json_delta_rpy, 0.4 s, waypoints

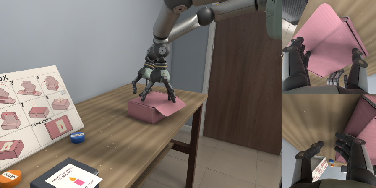R 696 -45 82, 21 35 -91, -98 9 -19, 32, tips 0 -24 145, 23 26 147, 0 26 147, -23 23 146. L 545 60 104, 2 0 -100, 87 49 2, 126, tips 0 76 145, 23 -74 146, 0 -74 147, -23 -61 151. Base. Camera 243 956 423, 38 -87 -30, -91 -41 2

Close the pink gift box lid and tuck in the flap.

{"right": {"position": {"x": -0.5, "y": 0.3, "z": -1.5}, "rotation": {"roll": 0.0, "pitch": -0.2, "yaw": -0.1}, "grip": 0.27, "thumb": {"thumb_x": 0.0, "thumb_y": 0.3, "thumb_z": -0.2}, "index": {"index_x": 0.0, "index_y": -1.5, "index_z": 0.0}, "middle": {"middle_x": 0.0, "middle_y": 0.1, "middle_z": 0.0}, "ring": {"ring_x": 0.0, "ring_y": 0.7, "ring_z": 0.0}}, "left": {"position": {"x": -3.6, "y": -1.5, "z": -9.0}, "rotation": {"roll": -1.7, "pitch": 3.2, "yaw": 0.0}, "thumb": {"thumb_x": 0.0, "thumb_y": -0.3, "thumb_z": 0.2}, "index": {"index_x": 0.0, "index_y": 0.0, "index_z": 0.1}, "middle": {"middle_x": 0.0, "middle_y": 0.5, "middle_z": 0.3}, "ring": {"ring_x": 0.0, "ring_y": -17.2, "ring_z": -5.4}}, "base": {"forward": -0.2, "left": -0.1, "turn_left": 0.0}}
